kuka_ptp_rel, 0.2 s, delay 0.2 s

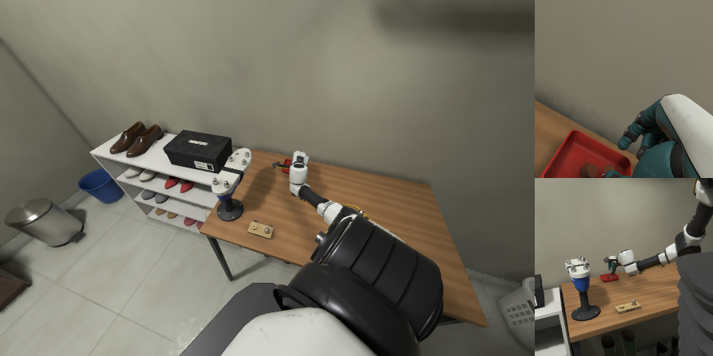R joints 2 43 61 -35 -36 102, 436 -698 58, 34 -41 -85, 36 -78 52, 13, tips 15 27 124, 15 67 125, 7 43 72, -10 41 66, -22 40 57. Torso joints 384. Base. Head -47 45. Camera 55 -66 687, 47 -51 -72, -73 -68 1

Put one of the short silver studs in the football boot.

PTP_REL {A1 -5.74, A2 0.28, A3 10.59, A4 3.59, A5 -5.79, A6 -3.85}
GRIP(12.6)
